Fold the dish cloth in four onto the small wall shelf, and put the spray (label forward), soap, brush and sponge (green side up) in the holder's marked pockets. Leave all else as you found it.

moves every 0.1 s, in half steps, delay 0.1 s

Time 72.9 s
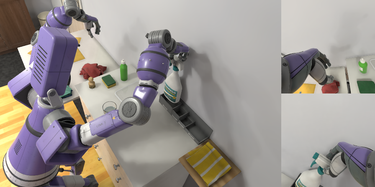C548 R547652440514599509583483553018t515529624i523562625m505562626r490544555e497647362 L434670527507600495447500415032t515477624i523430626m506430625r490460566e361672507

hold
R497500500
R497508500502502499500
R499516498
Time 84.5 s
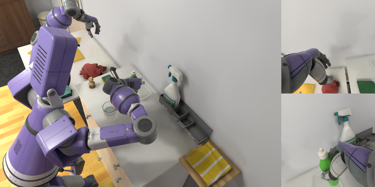C548 R499703457505564577600500493042t515514624i524569626m506573625r490542556e509678357 L434670527507600495447500415032t515477624i523430626m506430625r490460566e361672507

R572478411499520498500
R572476411499520498500
R575478411498520501500
R578480419500520500500e482504418
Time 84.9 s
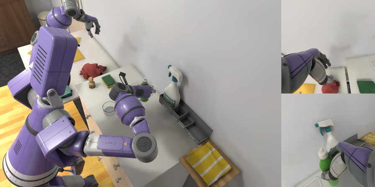C548 R513700440515564575598500481042t515514624i524569626m506573625r490542556e508678342 L434670527507600495447500415032t515477624i523430626m506430625r490460566e361672507

R584478425500520500500e479500427
R590478433500520500500t505523496r500501499e481500440
R595478441500520500500e484502455
R601482452500520500500e489502474
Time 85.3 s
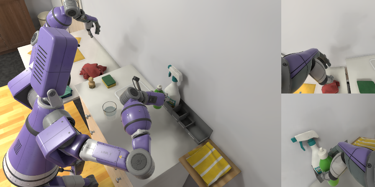C548 R531695425525564572595500467042t515514625i524569626m506573625r490543556e503679327 L434670526507600495447500415032t515477624i523430626m506430625r490460566e361672507

R607482462500520500500
R602490478499518498500
R589500494499514498500
R566508508
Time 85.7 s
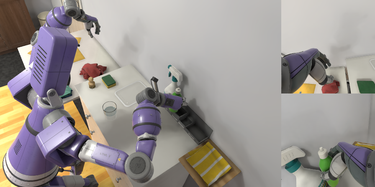C548 R552693418534565568589500455042t516514625i524569626m506572625r490543555e502680324 L434670526507600495447500415032t515477624i523430626m506430625r490460566e361672507

R543510516
R519508513
Rt502523496
R498500501
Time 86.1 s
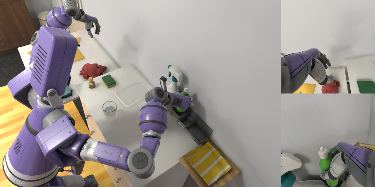C548 R560695420536565567589500454042t517514625i524569626m506572625r490543555e504680328 L434670527507600495447500415032t515477624i523430626m506430625r490460566e361672507

hold
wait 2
R498498501
hold
hold
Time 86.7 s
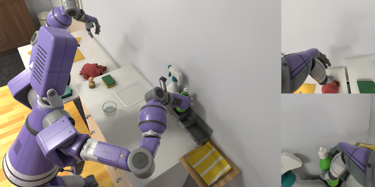C548 R560695421536565568589500453042t516514625i524569626m506572625r490543555e504681328 L434670527507600495447500415032t515477624i523430626m506430625r490460566e361672507

hold
R498508501497500502500
R497518502492500503500
R498530501492500503500
R500536500e501506502
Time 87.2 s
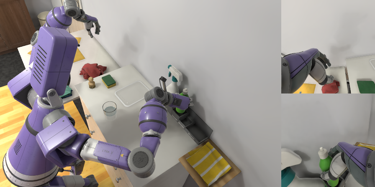C548 R560698421535568565589499454042t516514625i524569626m506572625r490543555e505681329 L434670527507600495447500415032t515477624i523430626m506430625r490460566e361672507

R499542498e499510496
R499542498e499512496
R500538500e499512496
R500530500e500506500
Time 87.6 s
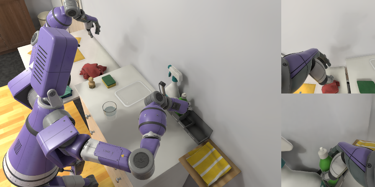C548 R560706421535568565589499454042t516514625i524569626m506572625r490543555e505683329 L434670526507600495447500415032t515477624i523430626m506430625r490460566e361672507

R500518500
hold
hold
R499498498
Rt501518497i498489497m500494498
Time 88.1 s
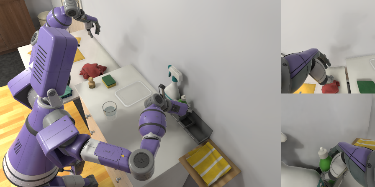C548 R560709421535568565589499454042t516514625i524569626m506572625r490543555e504684328 L434670527507600495447500415032t515477624i523430626m506430625r490460566e361672507

Rt500506499i499496499m500498499
Rt500499500i500501500m500501500
R500500500t501499500m500501500
Rt501499500i500502500m500502500
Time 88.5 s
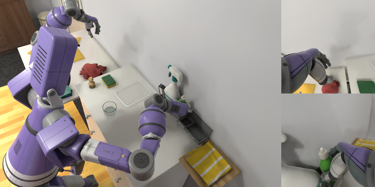C548 R560709421535568565589499454046t515511624i524570626m507574625r490543555e504684328 L434670527507600495447500415032t515477624i523430626m506430625r490460566e361672507

Rt501498500i500503500m500503500
Rt500495500i500507500m500506500r500499502
Rt500493500i500514500m500509501r500499505
Rt499496500i500511500r500499505
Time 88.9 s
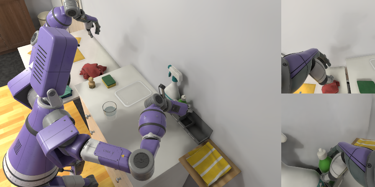C548 R560709421535568565589499454053t516508624i524575626m507578625r490543556e504684328 L434670527507600495447500415032t515477624i523430626m506430625r490460566e361672507

Rt500499500r500499505
R498500501r500499505
Rr500499505
Rr500499504
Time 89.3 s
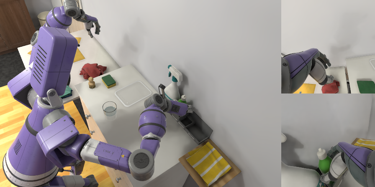C548 R560709421535568565589499454062t515507624i524584626m507584626r490541563e504684328 L434670526507600495447500415032t515477624i523430626m506430625r490460566e361672507

hold
hold
R496486491t500499500i500501500m500502500
R488472479
R483458468t499500500
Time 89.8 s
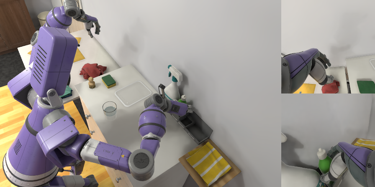C548 R559709420534568565589499454063t515507624i524584626m507584626r490540566e504684328 L434670527507600495447500415032t515477624i523430626m506430625r490460566e361672507

R479454463t500502500
R466450458
R448456456
R425470472496494501500
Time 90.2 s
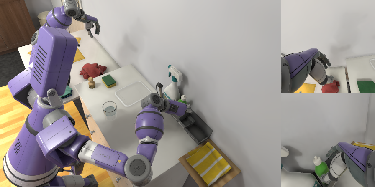C548 R555699413535568565588499453063t515508624i524585626m507585626r490540566e501682321 L434670527507600495447500415032t515477624i523430626m506430625r490460566e361672507

R409488495491486501500
R405504527486476500500e502488503
R407516552483470500500e514486527
R410520567481468501500e520482547 Le497500500
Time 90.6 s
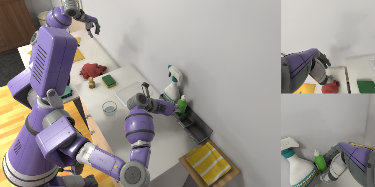C548 R537696411529571564592497462062t515508624i524585626m507586626r490540566e499681317 L434670526507600495447500415032t515477624i523430626m506430625r490460566e361672507

R411524569481466501500e522482556
R410520570480466499500
R410522567480466499500
R409522568481466501500
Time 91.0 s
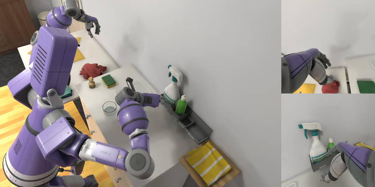C548 R516701426514580558599492487062t515508624i524585626m507586626r490540566e505676332 L434670526507600495447500415032t515477624i523430626m506430625r490460566e361672507

R410522567481466501500e515480582
R410520567483468500500e510474588
R411520569482468498500e506476596
R410522567483468497500e500480598
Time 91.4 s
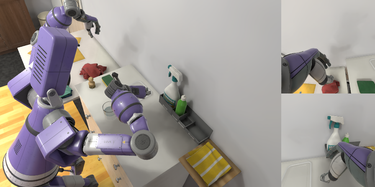C548 R499705438503587550599492509062t515508624i524585626m507586626r490540566e507673345 L434670526507600495447500415032t515477624i523430626m506430625r490460566e361672507

R409522568484466494500
R409522568485468493500
R409522568484468491500
R409520566486468490500e470488604
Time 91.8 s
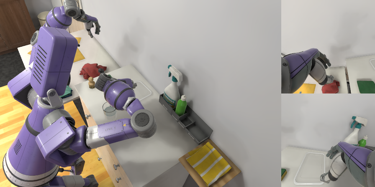C548 R478711454496593537593490535062t515508624i524585626m507586626r490540566e505669372 L434670526507600495447500415032t515477624i523430626m506430625r490460566e361672507

R406522568488466489500e462486602
R408520567489466488500e455488597
R408520567488466486500e451496595
R408524567488466486500e443500593
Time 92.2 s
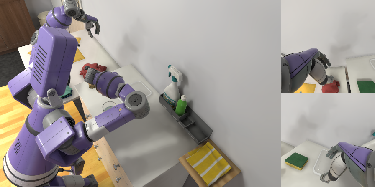C548 R461714466496596528583488554062t515508624i524585626m507586626r490540566e499667388 L434670527507600495447500415032t515477624i523430626m506430625r490460566e361671507

R407522570488466486500e437498588
R406522568488466486500e431498582
R406522568488466486500e429504576
R412520563489468488500
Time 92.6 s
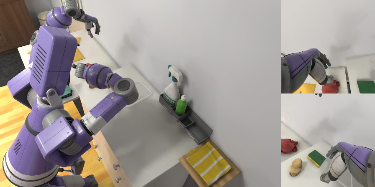C548 R442719479500598518566486574062t515508624i524585626m507586626r490540566e486666407 L434670527507600495447500415032t515477624i523430626m506430625r490460566e361671507

R421520558490472490500e439530559
R440514544494478492500e454532542
R459510529497484495500
R483502514
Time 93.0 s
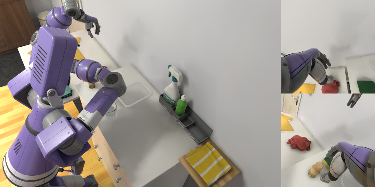C548 R426724491505599511549488586062t515508624i524585626m507586626r490540566e473671419 L434671527507600495447500415032t515477624i523430626m506430625r490460566e361672507

R495502503
hold
hold
L500500500
hold
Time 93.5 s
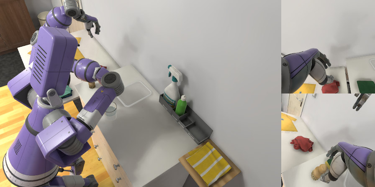C548 R424724492505599511546488588062t515508624i524585626m507586626r490540566e471672420 L434670526507600495447500415032t515477624i523430626m506430625r490460566e361672507

hold
R503500500
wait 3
R500516500t500505500i500497500m500495500
R500532500e503532505
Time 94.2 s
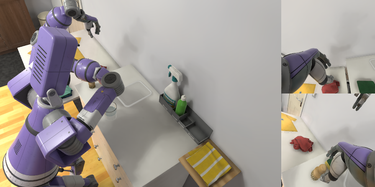C548 R424724492505599511546488588062t515508624i524585626m507586626r490540566e471672420 L434670526507600495447500415032t515477624i523430626m506430625r490460566e361672507

R498546501m500495500e503550508
R500550503t500504500i500496500m500494500e503562508
R501544502t500504500i500496500m500494500e503560505
R501536502t500504500i500495500m500494500e502556503
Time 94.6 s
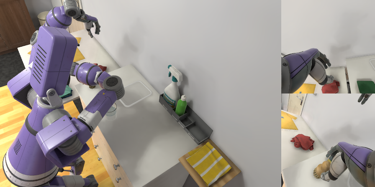C548 R424732493505599511546488588053t515513624i524582626m507580626r490540566e472680421 L434670526507600495447500415032t515477624i523430626m506430625r490460566e361671507

R501520502t500504500i500494500m500494500e501534502
Rt500504500i500494500m500494500
Rt500504500i500493500m500494500
Rt500504500i500493500m500494500
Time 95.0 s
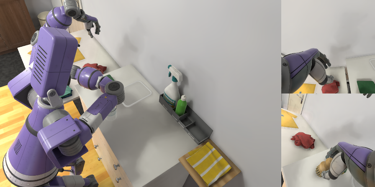C548 R424737493505599511546488588040t515518624i524575626m507572626r490540566e472688422 L434670526507600495447500415032t515477624i523430626m506430625r490460566e361672507

Rt500504500i500493500m500494500
Rt500504500i500493500m500494500
Rt500505500i500493500m500494500
Rt500505500i500493500m500494500
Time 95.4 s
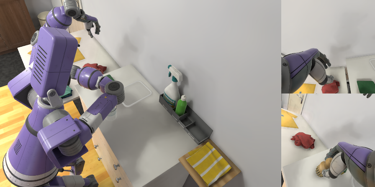C548 R424737493505599511546488588028t515523625i524566626m507564626r490540566e472688422 L434670526507600495447500415032t515477624i523430626m506430625r490460566e361672507

Rt500505500i500493500m500494500
Rt500505500i499493499m500499499
Rt499500500i499492499
Rt500504499i499497499m500496498
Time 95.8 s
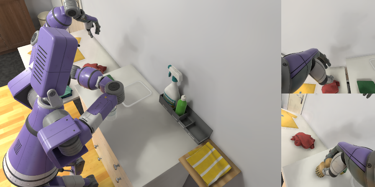C548 R424737493505599511546488588018t515527625i524558626m507560626r490540566e472688422 L434670526507600495447500415032t515477624i523430626m506430625r490460566e361672507

Rt500509498i499497499m499494499r500500499
Rt501511498r500500497
Rt501510498
Ri500497499m500494498r500500497
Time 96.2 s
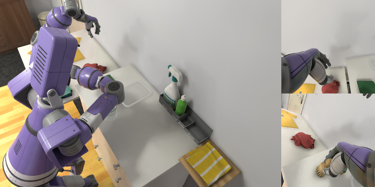C548 R424737493505599511546488588015t515528625i523557626m506559626r490540564e472688422 L434670526507600495447500415032t515477624i523430626m506430625r490460566e361672507

Ri500496499m500494497r500500497
Rt501510497i499496498m500493496
R500500500t501511497i499495498m500492496r500500497
R500484500t501512497r500501497
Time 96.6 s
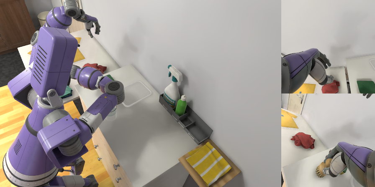C548 R424737493505599511546488588015t515528624i524556625m506559625r490540561e472688422 L434670526507600495447500415032t515477624i523430626m506430625r490460566e361672507

R503464498
R515446490500504500500
R532440480499506498500i499497499r500501498
R557454463500512497500e542470469
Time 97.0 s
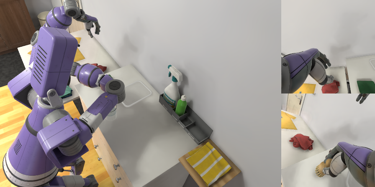C548 R427727491506599511548488587014t515528624i524556625m507559625r490542558e475683420 L434670527507600495447500415032t515477624i523430626m506430625r490460566e361672507

R581470448502518499500e558454450
R593482440500520500500e563456439
R594484439500520500500t501512497m499492497r500501499e562472435
R593488440499520498500e559490434
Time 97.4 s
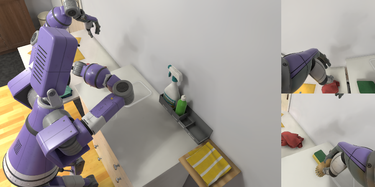C548 R443722481508599511557487581014t515528624i524556625m507559625r490542557e484677412 L434670526507600495447500415032t515477624i523430626m506430625r490460566e361672507

R596486438499522498500e554496433
R596484438499522498500e550492429
R594486439500522497500e545494428
R595486441500522497500e543492421
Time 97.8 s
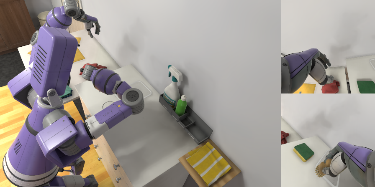C548 R464719467511599510570486570014t516528624i524556625m506558626r490543556e498675393 L434670526507600495447500415032t515477624i523430626m506430625r490460566e361672507

R594486439499522498500e537494420
R594484439499522498500e532494419
R594484439500522497500
R594484439502522499500
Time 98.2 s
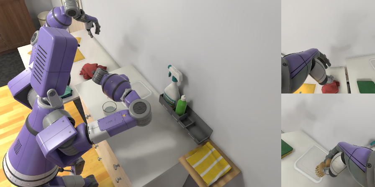C548 R482716456513599508579485560014t516528624i524556625m506558626r490543556e504674381 L434670527508600495447500415032t515477624i523430626m506430625r490460566e361672507

R593486440500522500500
R594486442499522498500e513498420
R594486442499522498500e508500424
R593484440500522497500e505502423
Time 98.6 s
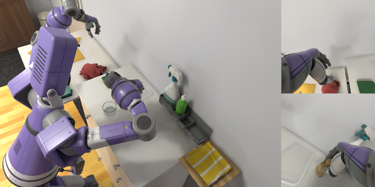C548 R503713442515599507588484545014t516528624i524556625m506558626r490543556e508675360 L434670526507600495447500415032t515477624i523430626m506430625r490460566e361672507

R594484439500522497500t499512497i500498500m500492496e502504426
R594486439500522497500e498502433
R593484440502520499500
R593486440502520499500
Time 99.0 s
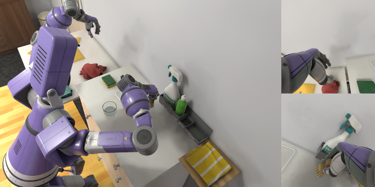C548 R520710431516599505593483533014t515528624i524556626m507559626r490543556e508675348 L434670526507600495447500415032t515477624i523430626m506430625r490460566e361672507

R596486438499522498500
R595484441499522498500
R594484442500520497500
R593486440500520497500
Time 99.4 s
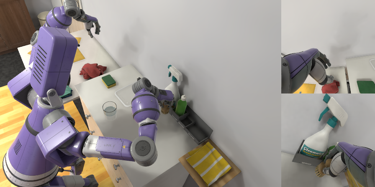C548 R540707418517598503597482518014t515528624i524556626m507559626r490543556e507677338 L434670526507600495447500415032t515477624i523430626m506430625r490460566e361672507

R592488443500520497500
R587496461502516499500t500512497i499498499m499491495
R581504480502514499500
R559512501
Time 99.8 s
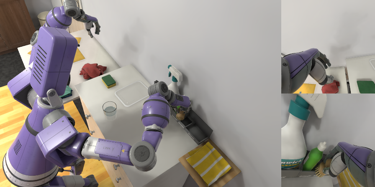C548 R559706408518598501598482506014t515528624i524556626m506558625r490543556e506679334 L434670526507600495447500415032t515477624i523430626m506430625r490460566e361672507

R538514513
R518508512
hold
hold
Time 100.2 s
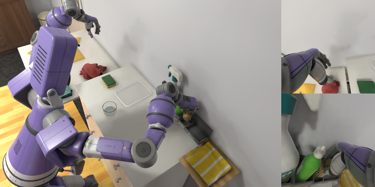C548 R566708410519598501598481504014t515528624i524556625m506558625r490543556e507680338 L434670527507600495447500415032t515477624i523430626m506430625r490460566e361672507

hold
hold
R498514501e500496500
R497528502
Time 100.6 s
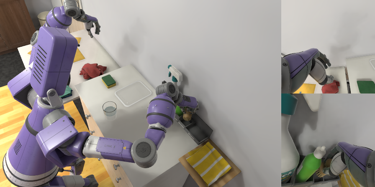C548 R566708410519598501598481504014t515528624i524556625m506558625r490543556e507680338 L434670526507600495447500415032t515477624i523430626m506430625r490460566e361672507

R497538500
R498540501
R500540500
R500532500
